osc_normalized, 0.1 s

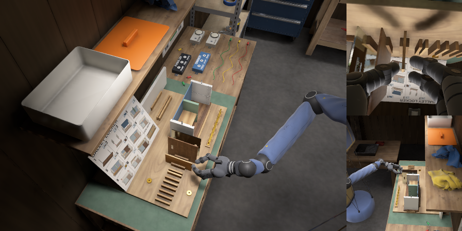R 790 -112 109, 86 6 -50, -7 100 0, 16, tips 0 -20 177, 15 18 178, -15 19 178. Base. Camera 615 493 1332, 28 -54 -79, -89 -45 -1

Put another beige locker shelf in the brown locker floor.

[0.044, 0.005, -0.023, 0.000, 0.000, 0.000, 0.80, 0.000, 0.000, 0.000, 0.000, 0.000, 0.000, 0.000, 0.000, 0.000, 0.000, 0.000, 0.000]
